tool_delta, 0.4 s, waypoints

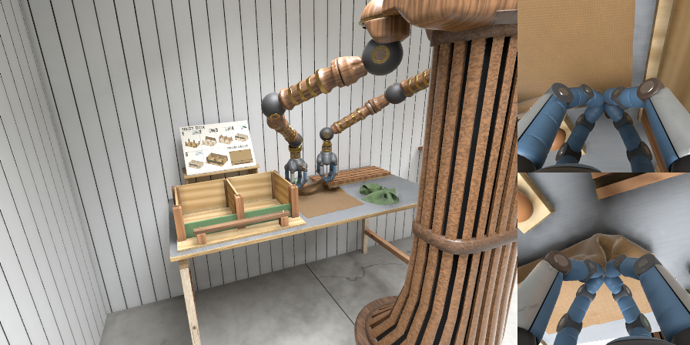R 380 590 1665, 1 100 -1, 73 -1 -68, 3, tips 0 -12 173, 11 1 173, 2 11 173, -10 -2 173. L 183 593 1577, 1 100 -1, -47 0 -88, 6, tips 0 13 173, 9 -3 172, 0 -13 172, -12 3 172. Base. Camera 683, -2 30 96, 100 7 0

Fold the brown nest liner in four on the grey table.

R509477525501500501497t500518487i470500477m498470475r530502476 L480488525500499500494t500481487i474503479m500528478r528497478 B500500500
